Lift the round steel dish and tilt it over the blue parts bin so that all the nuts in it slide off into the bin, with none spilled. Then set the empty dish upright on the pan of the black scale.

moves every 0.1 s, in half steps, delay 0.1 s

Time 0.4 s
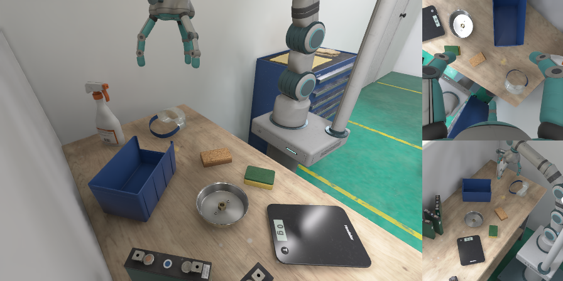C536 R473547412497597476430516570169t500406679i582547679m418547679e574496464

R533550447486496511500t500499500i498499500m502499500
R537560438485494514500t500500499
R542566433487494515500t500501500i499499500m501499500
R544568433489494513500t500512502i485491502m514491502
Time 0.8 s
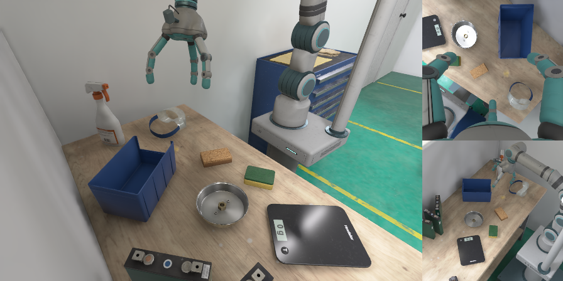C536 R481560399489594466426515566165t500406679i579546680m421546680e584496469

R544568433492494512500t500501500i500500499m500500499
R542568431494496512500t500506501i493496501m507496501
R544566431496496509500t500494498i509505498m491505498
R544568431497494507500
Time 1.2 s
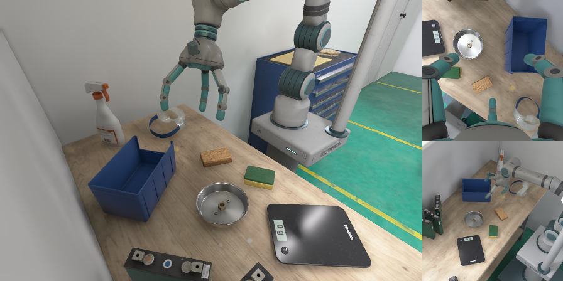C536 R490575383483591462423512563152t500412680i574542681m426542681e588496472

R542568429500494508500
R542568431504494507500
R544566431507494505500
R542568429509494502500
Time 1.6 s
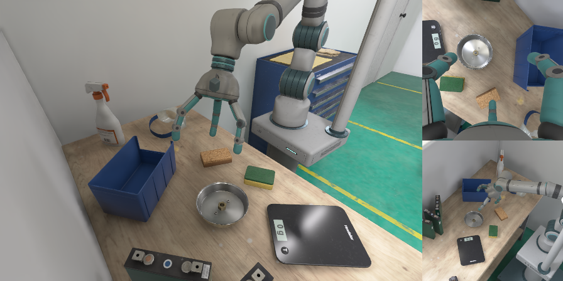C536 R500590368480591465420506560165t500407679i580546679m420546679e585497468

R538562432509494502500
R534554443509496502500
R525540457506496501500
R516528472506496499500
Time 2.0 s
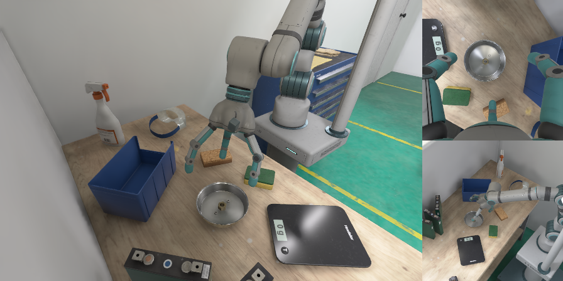C536 R507602356480594471418501557166t500407679i580546679m420546679e580499458

R509514484
R503504495500500500500
hold
hold
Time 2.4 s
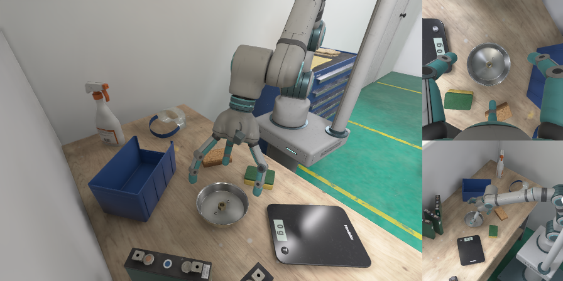C536 R508604354481594472418500557166t500407679i580546679m420546679e579499456

R500500500
R499506496503500497500
R496512493509500494500
R493520487514500491500
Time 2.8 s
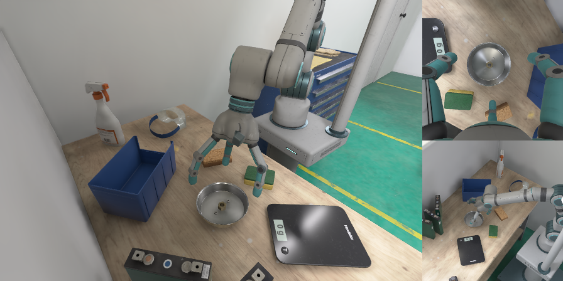C536 R508606353483595475418500557166t500407679i580546679m420546679e578500453

R492530481518500488500
R492540481523500485500
R492546483525500482500
R493548487523500483500
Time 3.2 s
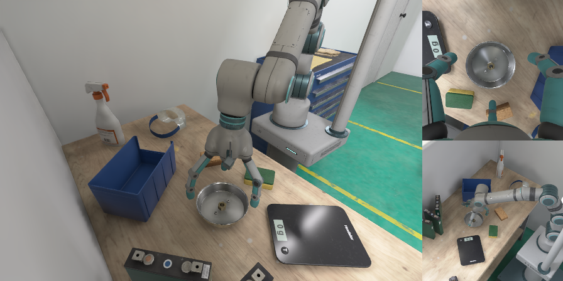C536 R507614350494599491418500557166t500407679i580546679m420546679e570506437

R494548491518500488500
R497546497511500493500
R500544500
R500536500
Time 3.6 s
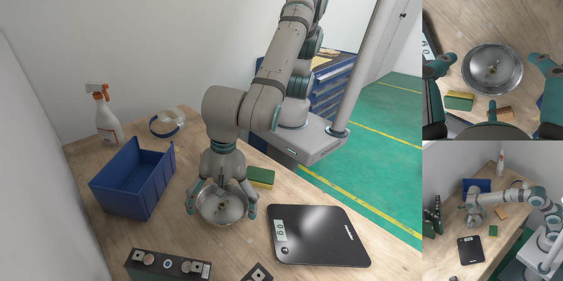C536 R506624349500600501418500557166t500407679i580546679m420546679e565511428

R500526500
R500514500
hold
hold
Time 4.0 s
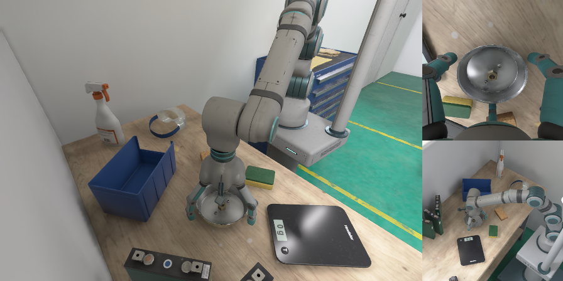C536 R506628349500600500418500557166t500407679i580546679m420546679e564512427

hold
Rt500507501i496498500m504498500
Rt500507501
Rt500506500
Ri496498500m504498500
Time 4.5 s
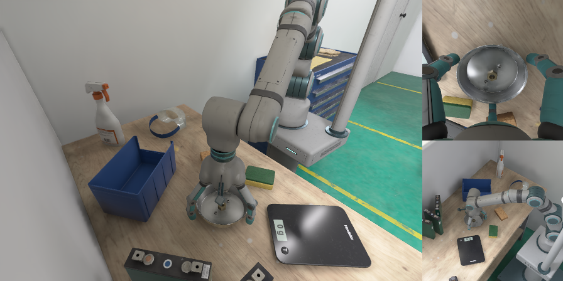C536 R506628349500600500418500557155t500414679i576544679m424544679e564512427

Rm504498500
Ri496498500m504498500
Rt500502500i496498500m504498500
Rt500503500i496498500m504498500
Rt500503500i496498500m504498500
Rt500503500i496498500m504498500
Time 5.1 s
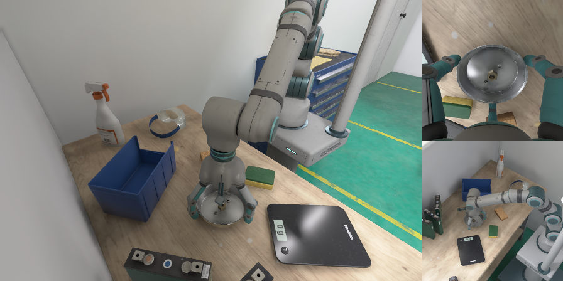C536 R506628349500600500418500557143t500417679i570541679m430540679e565512427

Rt500503500i496498500m504498500
Rt500503500i496497500m504498500
Rt500504500i496497500m499500500
Rt500499500i500499500m501499500
Rt500506500i491495500m510494500
Rt500513501i483490500m519489500
Rt500519500i476487498m524486498
hold
R500492500m523486499
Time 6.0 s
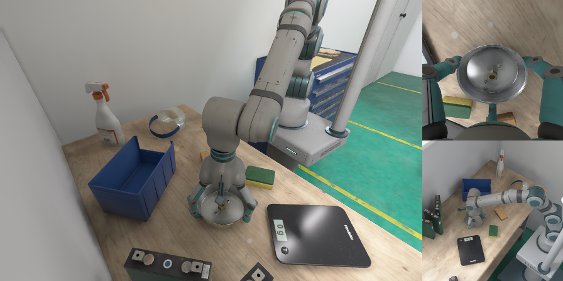C536 R506628349500600500418500557134t500421679i565538679m433539679e564512427

R500482500
R500466500
R500452500
R500440500
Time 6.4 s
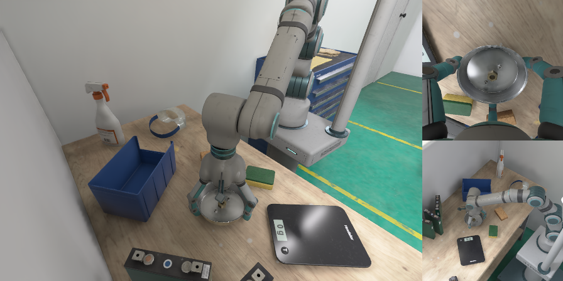C536 R506624349500600500418500557132t500423679i564537679m434539679e566511429

R500438498m524486498
R500448500
R500464500
R500478500t500510500i480492498
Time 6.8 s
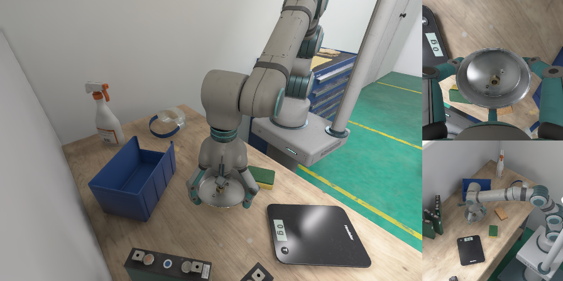C536 R506612349500600500418500557127t500427679i562535679m435538679e567508431

hold
hold
hold
R494484501500498500500i479493498
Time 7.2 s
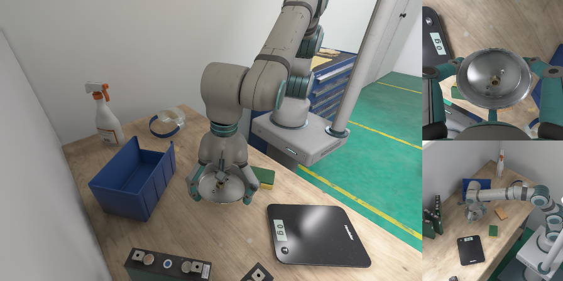C536 R506611349500600500418500557127t500427679i562535679m435538679e567508432

R486470501500494500500
R470454503498490500500
R452446507497488503500m522487498
R431444511495486505500
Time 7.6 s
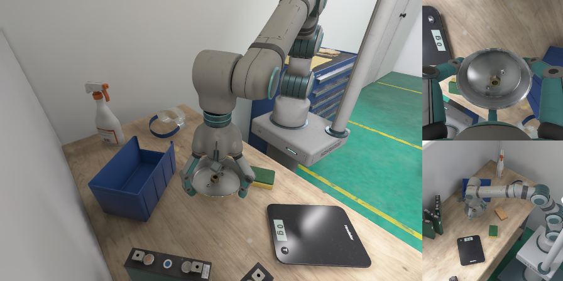C536 R500602350499600498414500551127t500427679i562536679m434538679e565508433

R413450513493482506500i479494498
R405458513492482508500
R401462514488482511500
R401470514487482513500
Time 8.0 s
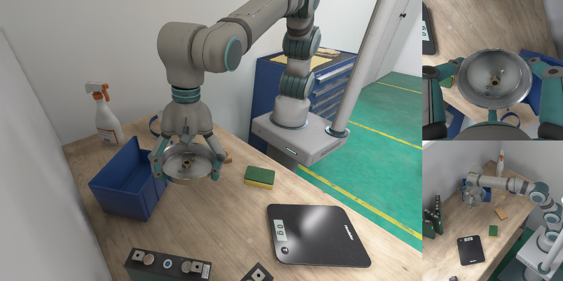C536 R479593352494599491408498539127t500427679i561536679m434538679e559509433

R401472514483484516500m523488498
R401478514480484519500
R405480515478484521500
R417484512477484524500
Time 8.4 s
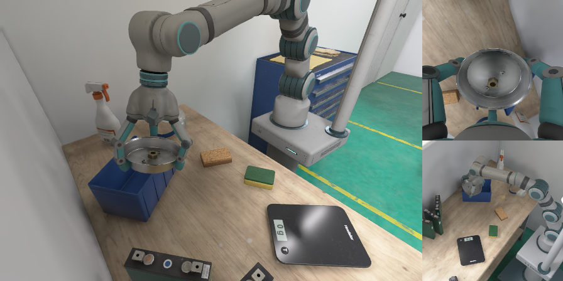C536 R457588355484596476404491527127t500428679i561536679m434538679e553510436

R426488510475486526500i479494498m524489498
R439492510475488526500
R450496507475490526500
R462494504473492527500
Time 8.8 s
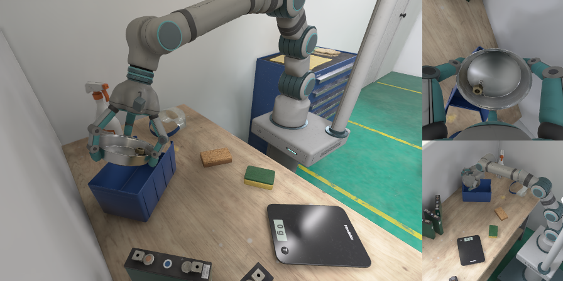C536 R442586356470585456405477520127t500428679i561537679m434538679e553508442

R470496505473492525500
R479496505473494525500
R486498503473496525500
R492498502472498523500
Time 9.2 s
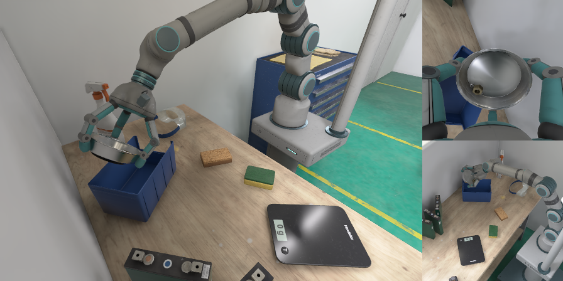C536 R436585356459567438409464522127t500428679i561537679m434538679e555506447

R496498501474498520500
R498496502476498520500t499508501i479494499m524489499e505514521
R498494502477498517500e507526521
R500494500477498515500e507534521
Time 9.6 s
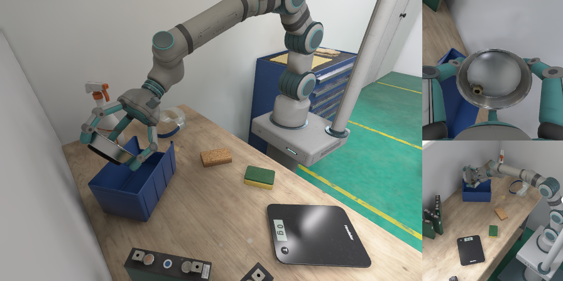C536 R435584356450548427415456529127t500427679i560537679m433538679e556509452

R502496500477498515500
R502496500475500516500
R502494498475498518500t499508500i480494498m525490499
R502492498475498518500
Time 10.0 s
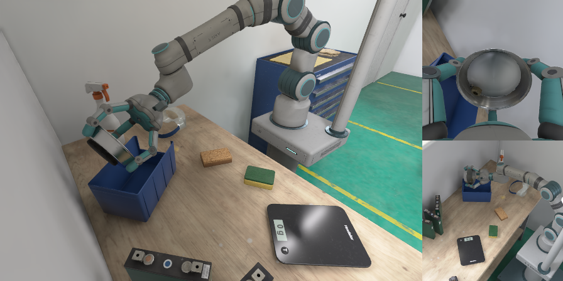C536 R435583355446528421421452537127t500427679i560537679m433538679e557517456

R502492500475498516500
R502492500475498516500
R500492500475500518500
R500492500475500518500t499508500m526491498
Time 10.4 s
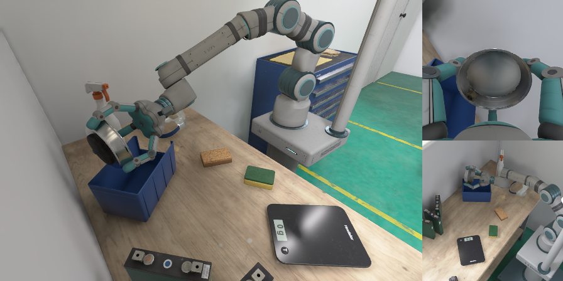C536 R435581355444506418427450546127t500428679i560537679m433538679e556525458

R500494502475500516500t499507500i481494498
R500494500477500515500t499507500
R500494500483500514500t499507500
R500496500488498509500t499507500
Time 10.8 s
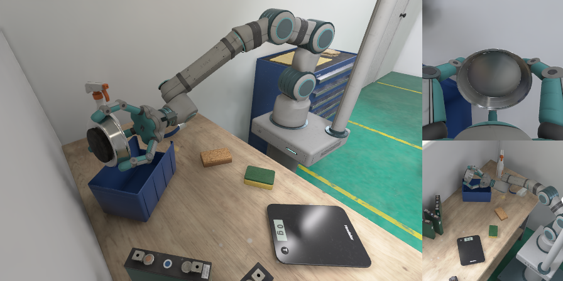C536 R435579355444487418432450554127t500428679i560537679m434539679e552532457

R500496502493498504500t499507500
R500500500497500503500t499507500i481495498
Rt499507500
R502500500t499507500
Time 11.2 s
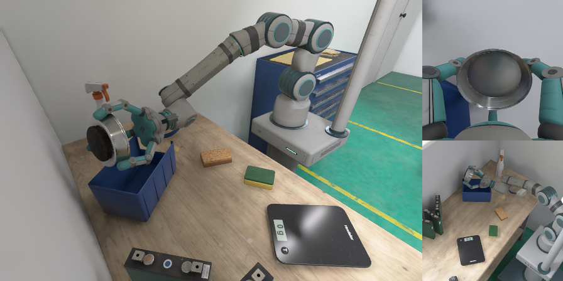C536 R435579355445483419433451556127t500428679i560537679m434539679e551533457

Rt499506500i480495498
R500498500t499506500
Rt499506500
R508498498502498498500t499506500
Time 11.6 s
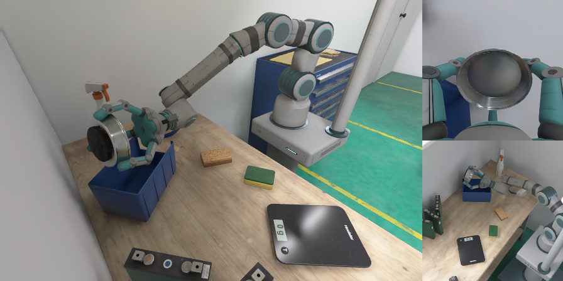C536 R435579355445483419433451556127t500428679i560537679m434539679e551533457

R520498496505498497500t499506500
R535498492513496493500t499506500
R551500489518494490500t499506500
R568500485521492485500t499506500m526491498
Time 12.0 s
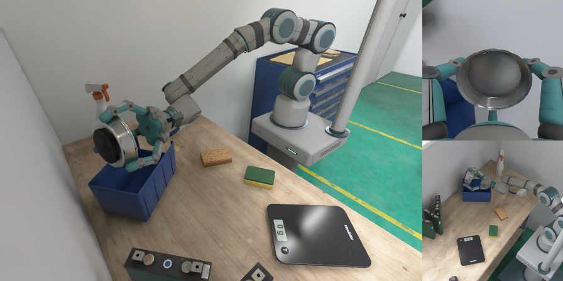C536 R442579354447492416429450550127t500428679i560537679m434539679e558528458

R582506480527492482500t499506500
R587504478529490483500t499506500
R592508479531488483500t499506500
R592510479533488482500t499506501
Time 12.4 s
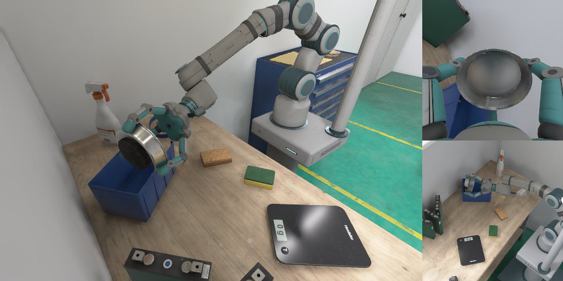C536 R462582349453517413420451534127t500428679i560537679m434539679e571518462

R592510479533490482500t499506501
R588512480531490485500t499506500
R582512482529490485500t499507500
R578512481528490486500t499507500
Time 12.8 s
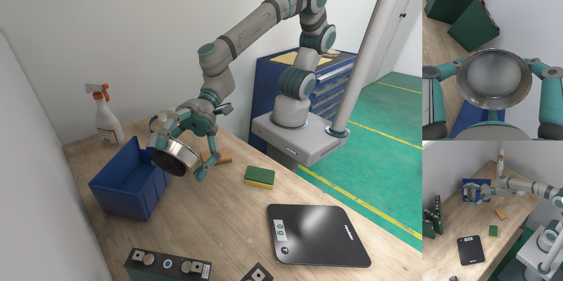C536 R482586346463542417412455516127t500427679i560537679m434539679e579507464

R572512482526492488500t499506500
R568512485524492490500t499506500
R566512483524492490500t499506500
R564514484524492490500t499506500
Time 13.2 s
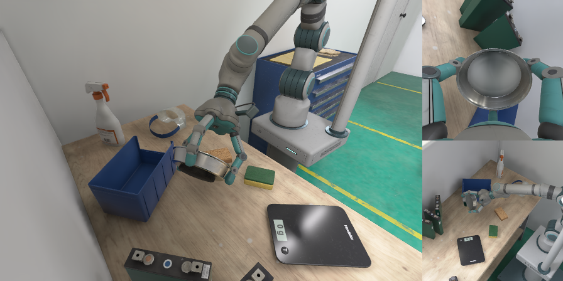C536 R497589343472559424408460503127t500427679i560537679m434539679e582499465

R566514483523494491500t499506500
R572514484524494490500t499506500m526491498
R580516482528492490500t499506500
R586520483530490489500t499506500
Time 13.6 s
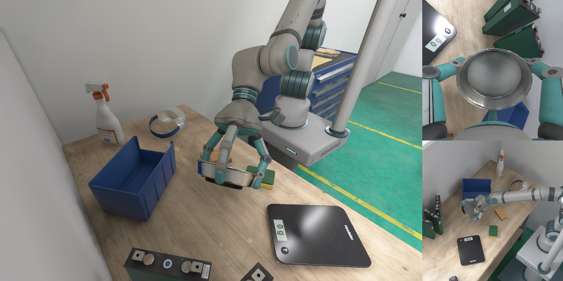C536 R514593339481575436406468490127t500428679i561537679m434539679e583497464

R592522481531490491500t499506500
R596524479533490491500t499506500
R596526479533488491500t499506500
R596530481533488491500t499506500
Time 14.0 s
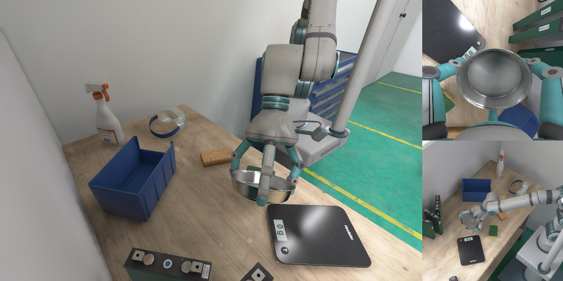C536 R535599336491589456405478476127t500428679i561537679m434540679e583498458

R596532481533488491500t499506500
R596536479533488491500t499506500
R594540479533490491500t499506500m526491498
R588544480531490493500t499506500
